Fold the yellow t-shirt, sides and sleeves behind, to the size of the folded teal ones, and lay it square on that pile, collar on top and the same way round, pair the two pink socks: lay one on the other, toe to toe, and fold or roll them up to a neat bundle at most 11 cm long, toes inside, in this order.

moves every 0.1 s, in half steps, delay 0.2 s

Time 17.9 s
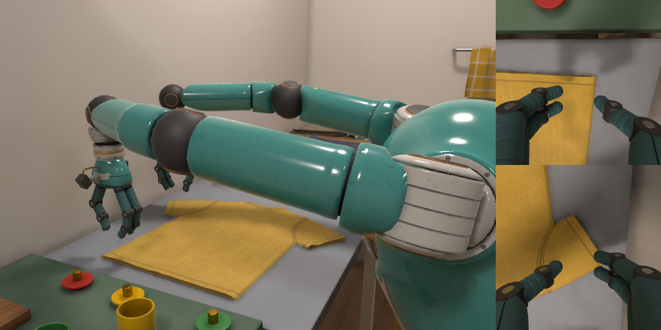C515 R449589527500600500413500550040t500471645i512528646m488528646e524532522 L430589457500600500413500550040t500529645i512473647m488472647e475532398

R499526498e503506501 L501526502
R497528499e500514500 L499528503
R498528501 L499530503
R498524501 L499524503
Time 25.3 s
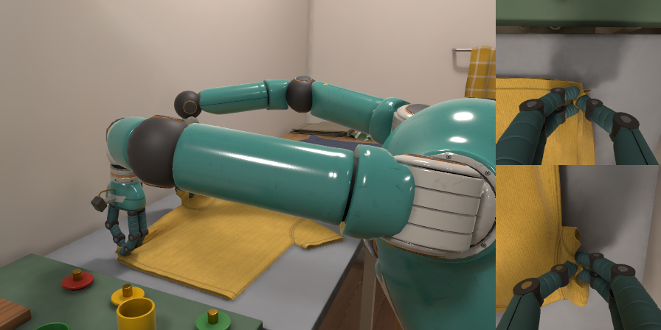C515 R458591522495600503413494550000t500491645i512503646m488504646e534529532 L435598455489599505414488550000t500506646i512494647m488495646e470532385

R541478475504500509500 L512490492509500518500
R546482475504500509500e542476522 L513492494510500515500
R548488474504500509500 L513492494510500515500
R547490473504500509500 L513494494510500515500
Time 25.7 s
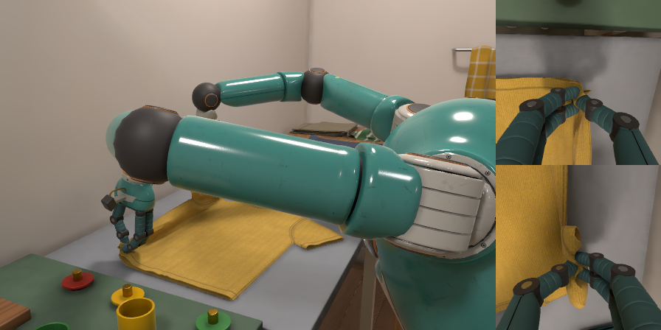C515 R466585517487599507414485549000t500491645i512503646m488504646e543524538 L437596453477596513417474548000t500506646i512494647m488495646e469528376

R532494480503500505500 L509496496506500513500
Rt500527483
hold
hold
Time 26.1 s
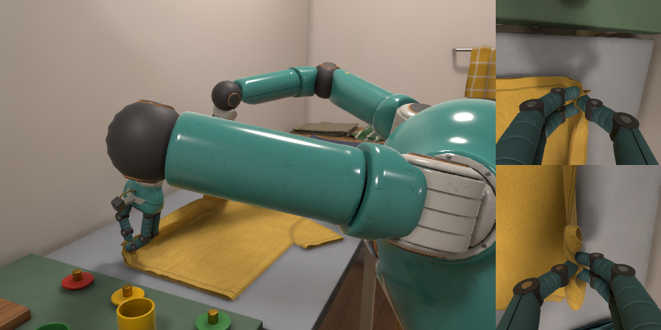C515 R474583512482598511415479549000t500491645i512503646m488504646e551521542 L439595452468593518420463547000t500506646i512494647m488495646e469526370

hold
hold
R522496489502500504500 L505498496504500505500
R540494478504498509500 L512494492508500512500
R548498472505498511500 L515494490510500515500
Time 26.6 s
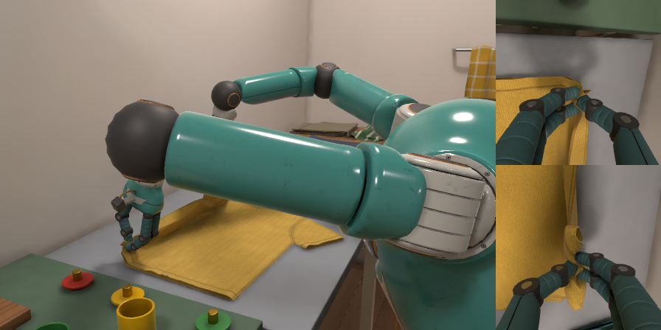C515 R474583513482598510415479549000t500491645i512503646m488504646e551521542 L439595452468593518420463547000t500506646i512494647m488495646e469526370

R548506472505500511500 L514500493509500518500
R543514474504500509500 L510506493509500518500
R541520475504500509500e519496506 L510506493511500517500
R539524479504500507500 L510508493511500517500
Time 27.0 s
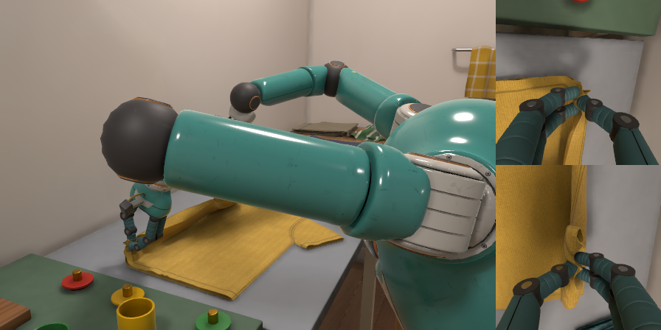C515 R483583507475596514417471547000t500491645i512503646m488504646e557520545 L442594451459588524424452544000t500506646i512494647m488495646e469525365

R535526481504500509500 L511510495509500518500
R530532483504500509500 L507512496508500516500
R524534486506500508500 L505512497508500516500
R520534490505500506500 L505512496508500516500
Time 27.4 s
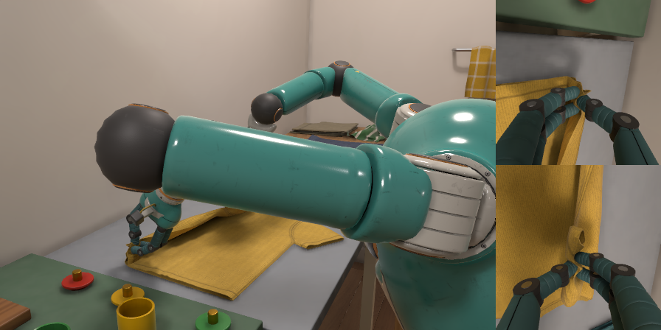C515 R490588503468593518419463546000t500491645i512503646m488504646e561520546 L444595450448580530431440540000t500506646i512494647m488495646e469526361

R514530493504500507500 L505512496509500513500
R509526496503500505500 L504510498507500510500e498510496
R505522497503500505500 L502508499504500509500e498506501
R504516498 L500506500504500507500
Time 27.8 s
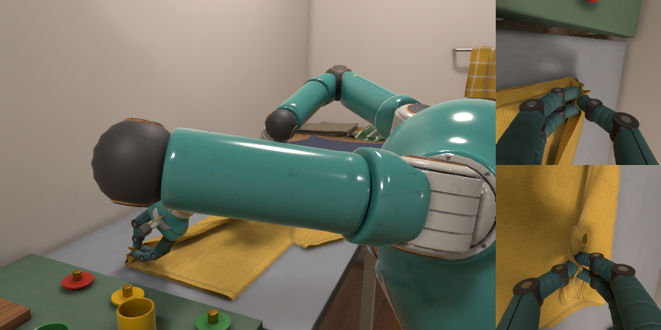C515 R494595501462590522422457545000t500491645i512503646m488504646e560523547 L445598449440572535438430536000t500506646i512494647m488495646e468530359

R502510499501500502500 L500506500503500505500
R500506500
hold
hold
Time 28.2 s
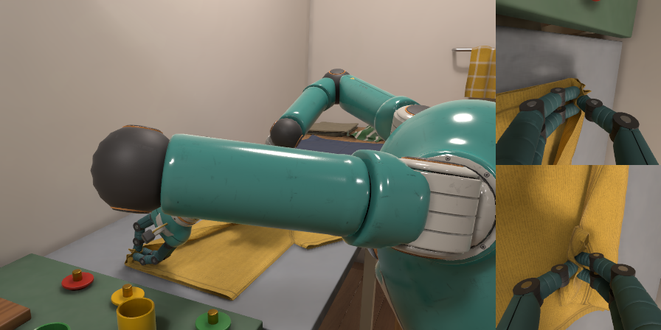C515 R495598500460589523423454544000t500491645i512503646m488504646e559525547 L445599449436567537442426534000t500506646i512494647m488495646e468532359

hold
R499498503503500501500
R497496504
R493492504 L502498499
R489488505
